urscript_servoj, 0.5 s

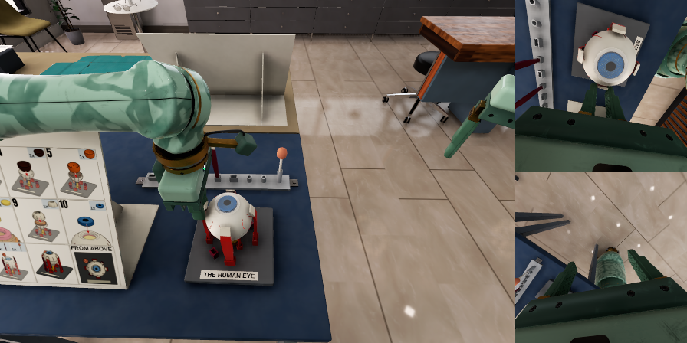R joints 143 65 -124 111 -108 108 -140, 455 -353 220, 1 -1 -100, -56 -83 0, 93. L joints 103 34 -90 120 127 -110 32, 415 109 136, 0 1 -100, -100 0 0, 16. Torso joints 256. Base. Camera 180 2 490, 67 2 -74, 3 -100 0
servoj([2.4942, 1.1419, -2.1574, 1.9304, -1.8912, 1.8879, -2.4472]) # right
rq_move(39) # right
servoj([1.7957, 0.5969, -1.5706, 2.0949, 2.2214, -1.9259, 0.5507]) # left
rq_move(217) # left
set_torso([0.256])
set_base([0.000, 0.000, 0.0000])

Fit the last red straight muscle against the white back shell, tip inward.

servoj([1.7936, 0.5961, -1.5711, 2.0931, 2.2185, -1.9259, 0.5493]) # left
rq_move(182) # left
set_base([0.000, 0.000, -0.0001])
